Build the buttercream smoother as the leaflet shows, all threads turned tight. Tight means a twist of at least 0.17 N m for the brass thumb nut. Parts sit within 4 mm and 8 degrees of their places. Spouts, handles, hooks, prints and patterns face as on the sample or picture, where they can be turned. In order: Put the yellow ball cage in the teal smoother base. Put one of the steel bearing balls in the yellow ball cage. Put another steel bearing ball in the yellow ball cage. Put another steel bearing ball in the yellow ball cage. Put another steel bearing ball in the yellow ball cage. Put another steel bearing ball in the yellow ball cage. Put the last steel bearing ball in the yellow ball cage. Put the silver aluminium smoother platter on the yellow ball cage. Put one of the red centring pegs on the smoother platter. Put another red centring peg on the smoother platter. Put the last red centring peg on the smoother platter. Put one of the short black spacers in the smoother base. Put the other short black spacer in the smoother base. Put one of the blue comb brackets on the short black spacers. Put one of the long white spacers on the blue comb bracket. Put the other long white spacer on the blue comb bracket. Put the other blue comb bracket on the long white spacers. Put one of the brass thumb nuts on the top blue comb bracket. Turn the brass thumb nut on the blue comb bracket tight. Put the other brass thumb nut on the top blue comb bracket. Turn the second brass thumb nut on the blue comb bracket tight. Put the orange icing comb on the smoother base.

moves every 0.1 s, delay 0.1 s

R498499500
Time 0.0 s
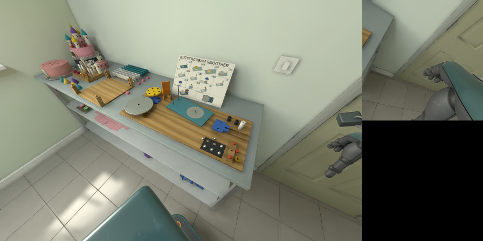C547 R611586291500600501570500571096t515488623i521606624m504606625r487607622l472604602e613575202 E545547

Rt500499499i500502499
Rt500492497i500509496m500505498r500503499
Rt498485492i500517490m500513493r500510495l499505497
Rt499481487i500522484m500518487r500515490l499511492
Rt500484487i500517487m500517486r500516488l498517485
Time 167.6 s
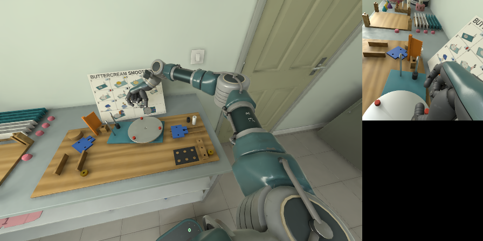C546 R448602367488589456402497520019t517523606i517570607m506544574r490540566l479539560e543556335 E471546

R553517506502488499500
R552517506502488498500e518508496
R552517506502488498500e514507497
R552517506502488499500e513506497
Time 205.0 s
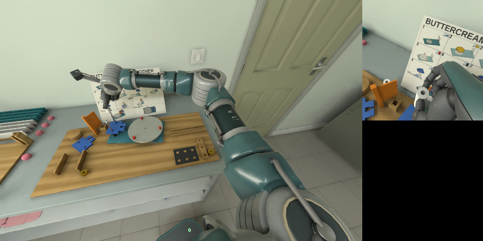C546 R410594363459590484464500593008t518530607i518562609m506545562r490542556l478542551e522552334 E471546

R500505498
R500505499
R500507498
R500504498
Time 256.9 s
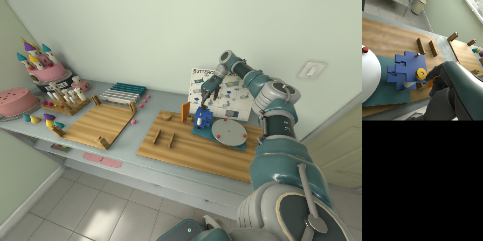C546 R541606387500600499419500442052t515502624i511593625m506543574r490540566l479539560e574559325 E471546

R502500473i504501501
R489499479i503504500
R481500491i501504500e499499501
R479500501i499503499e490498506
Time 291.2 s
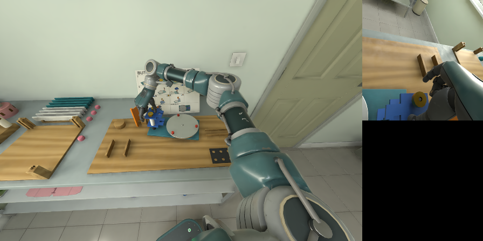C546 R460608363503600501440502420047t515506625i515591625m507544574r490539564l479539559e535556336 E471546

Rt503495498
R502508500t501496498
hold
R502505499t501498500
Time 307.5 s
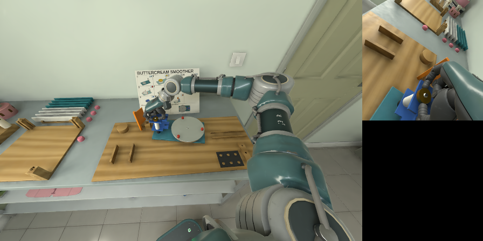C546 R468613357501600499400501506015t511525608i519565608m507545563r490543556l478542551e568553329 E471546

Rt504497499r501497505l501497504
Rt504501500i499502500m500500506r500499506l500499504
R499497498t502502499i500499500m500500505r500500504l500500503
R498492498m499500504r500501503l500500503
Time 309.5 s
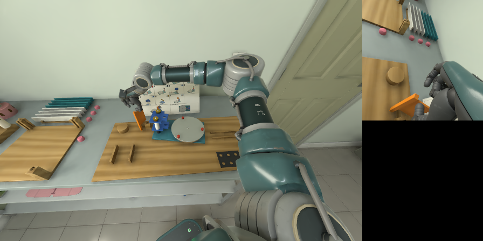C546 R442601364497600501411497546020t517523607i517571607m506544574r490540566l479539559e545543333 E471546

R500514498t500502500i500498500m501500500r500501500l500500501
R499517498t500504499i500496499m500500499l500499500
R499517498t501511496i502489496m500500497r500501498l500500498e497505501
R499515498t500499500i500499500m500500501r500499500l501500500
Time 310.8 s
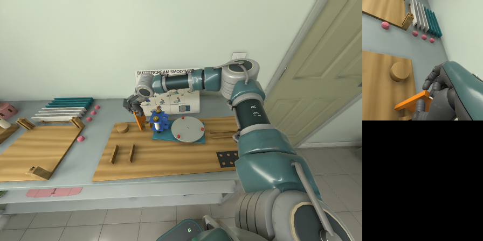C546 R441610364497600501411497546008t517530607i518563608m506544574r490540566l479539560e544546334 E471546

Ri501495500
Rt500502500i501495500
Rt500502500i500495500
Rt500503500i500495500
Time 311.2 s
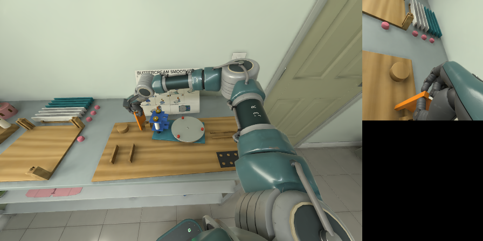C546 R441610364497600501411497546003t517533607i519558608m506544574r490540566l479539560e544546334 E471546

Rt500500499i500499499
Rt501504497i501496497m500500498r500500498l500500498
Rt501507495i501493495m500500497r500500497
Rt501508496m500500497r500500497l501500497
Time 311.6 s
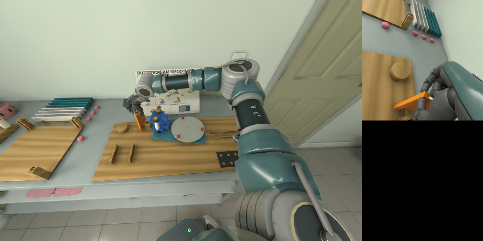C546 R441610364497600501411497546001t518534606i519556608m506544573r490540565l479539558e544546334 E471546

R500498499t501509496i502492496m500500497r500500497
R500492499m500500497r500500497l501501497
R499482499i502491496m500500497r500500497
R499467498m500500497r500500497l500500498
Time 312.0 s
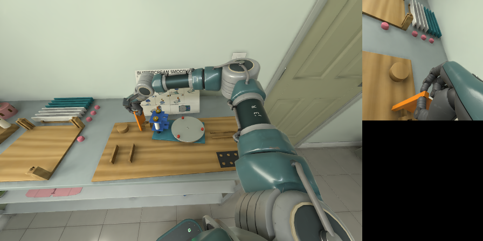C546 R441607364497600501411497546001t518534606i520556608m506544568r490540561l479540555e544545334 E471546

R501455498500502499500m500500497r500500497l500500498
R507446499500507498500e504473494
R513446499500514496500i500492495m500500497r500501498l500501498e505468492
R521452500500522495500e505466490
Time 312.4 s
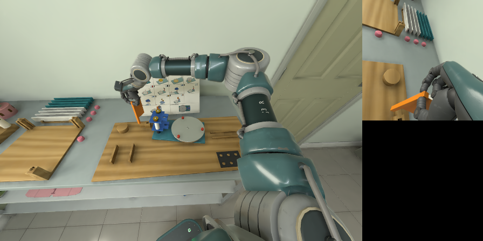C546 R443591364499600501414499551001t518534606i520556608m506544566r491540558l479540553e545538332 E471546

R526462501499528494500
R530473503499531493500m500501499r499501499l500501499
R530481502498531492500
R529487502499531492500
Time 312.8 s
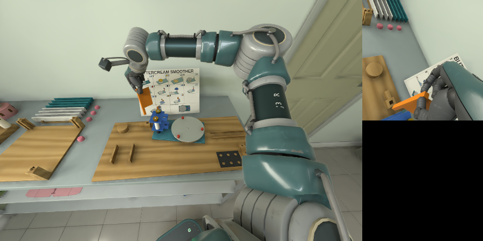C546 R456576366508600498444506583001t518534606i519556608m506545563r490542556l478541551e548524328 E471546

R529490502499531492500r500502499e495483493
R530493503499531492500e493484494
R530497503499531492500e493489496
R528507502499530493500e492496499
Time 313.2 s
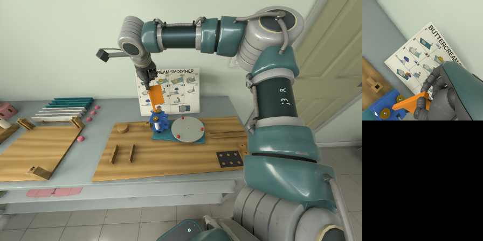C546 R467573367515599493479511597001t518534606i519556608m506545563r490543556l478542551e546519326 E471546

R524515502499526494500e493501501
R516519501499516496500e495505503
R507517500499507497500e497506503
R502510498
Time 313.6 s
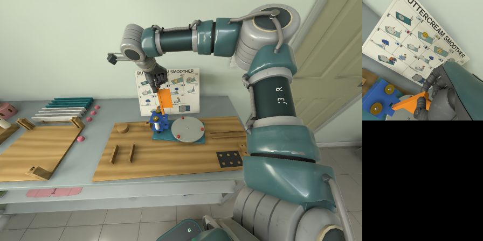C546 R475578368518597486510512599001t518534606i519556608m506545563r490543556l478542551e544519325 E471546

hold
R499499498
hold
hold
hold
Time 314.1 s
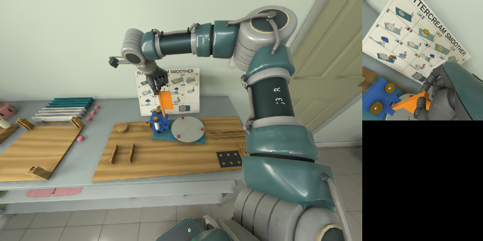C546 R476580368519597486511512599001t518534606i519556608m506545563r490543556l478542551e544519326 E471546

hold
R499502499
R499504500
R499505502
R499505501
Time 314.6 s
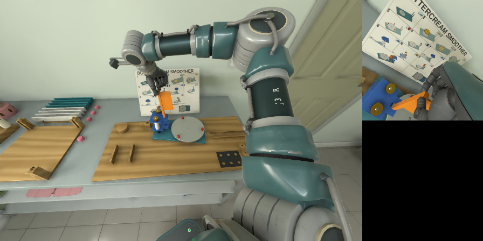C546 R476581368520597486511512599001t518534606i519556608m506545563r490543556l478542551e544520326 E471546

R499505500
R499504499
R498501501
R496500502
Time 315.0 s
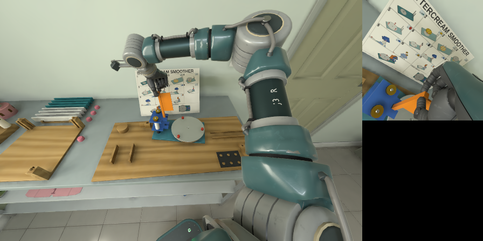C546 R475583369520597486511512599001t518534606i519556608m506545563r490543556l478542551e543521327 E471546

R495499503
R496500502t500508496i502491494
R499501500
R500502498
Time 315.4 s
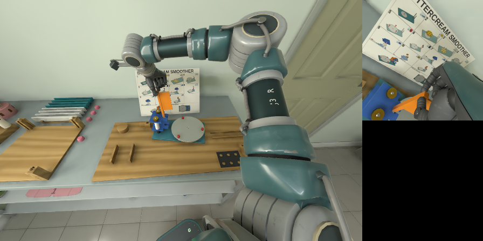C546 R474583371520597486511512599001t517534606i519556608m506545563r490543556l478542551e542521327 E471546

R501502497
R501502497
hold
hold
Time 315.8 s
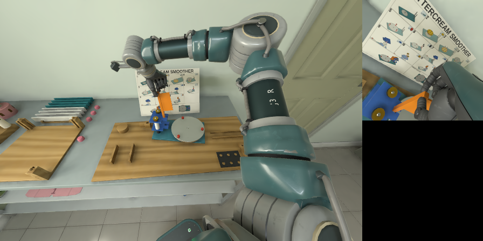C546 R474584370519597486511512599001t517534606i519556608m506545563r490543556l478542551e542522327 E471546

hold
R502500495503501502500
R504500492506502503500
R506501488509502505500
R506502486511502507500
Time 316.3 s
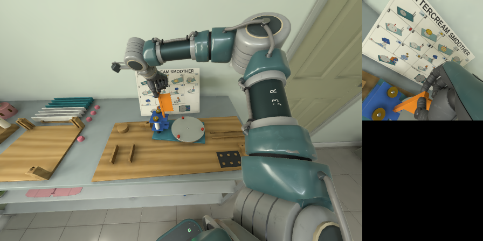C546 R475584369517598489512509599001t517534606i519556608m506545563r490543556l478542551e544522327 E471546

R508506485511501508500e521499496
R508510486511501507500
R506517489508500506500
R504522493505500504500
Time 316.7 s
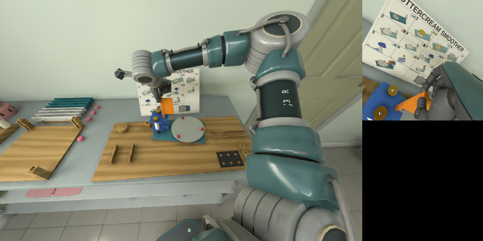C546 R478587365507600504513495599001t517534606i519556608m506545563r490543556l478542551e552521326 E471546

R502522496
R500518498
R499510498
hold
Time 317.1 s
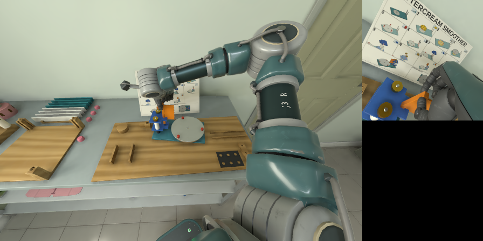C546 R479595364504600508513491599001t517534606i519556608m506545563r490543556l478542551e554525327 E471546

R500500498
hold
hold
hold
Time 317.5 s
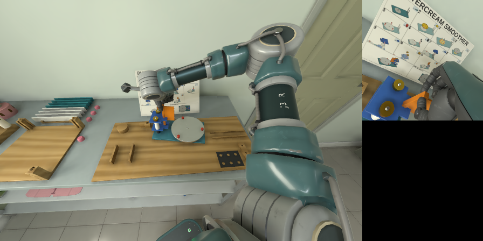C546 R479597364504600508513491599001t517534606i519556608m506545563r490543556l478542551e553526327 E471546

R499500499
R499502499500501500500
R499503499
R500504499500501499500
R500504498
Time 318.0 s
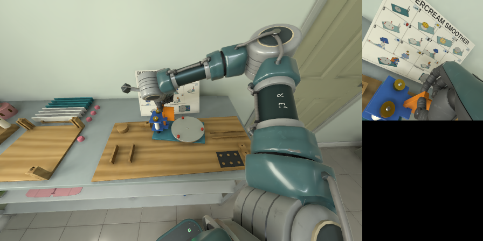C546 R479598364504600508514491599001t517534606i519556608m506545563r490543556l478542551e553526328 E471546

R500499498500500500500t502507497
hold
hold
hold
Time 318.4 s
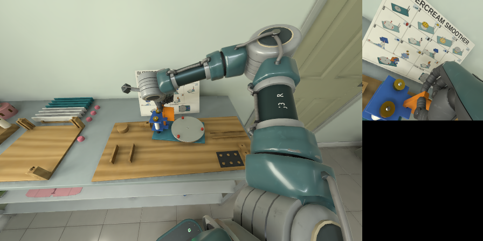C546 R479598364504600508514492599002t518534606i519556608m506545563r490543556l478542551e553526328 E471546

hold
hold
hold
R499500498500500499500
hold
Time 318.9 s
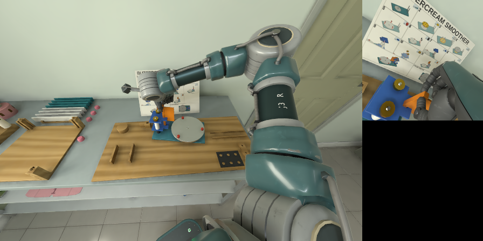C546 R479598364504600508514492599002t518534607i519556608m506545563r490543556l478542551e553526328 E471546

R499501499501500498500
R499501500
R498501499
R498501497
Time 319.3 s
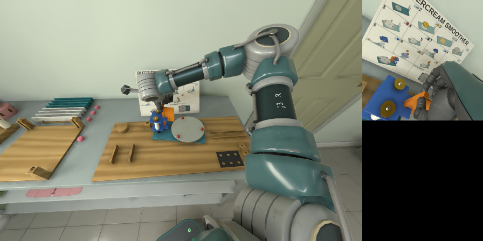C546 R479598364506599509514491599002t518534607i519556608m506545563r490543556l478542551e552526328 E471546

hold
R501501496
hold
R502501498
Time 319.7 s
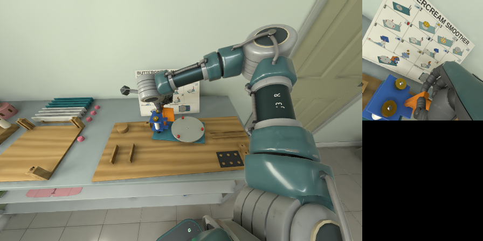C546 R479599363506599509514491599002t518534607i519556608m506545563r490543556l478542551e552527328 E471546

R502500500
R502501501
R500500501
R499501501
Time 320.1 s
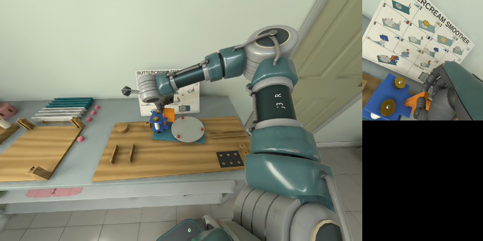C546 R479599364506599509514491599002t518534607i519556608m506545563r490543556l478542551e552527328 E471546

R497501500
R496500499
R497500498
R499500497
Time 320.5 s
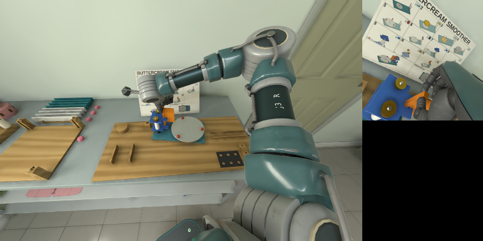C546 R479600364506599508514491599002t518534607i519556608m506545563r490543556l478542551e551527328 E471546

R501501497
hold
hold
hold
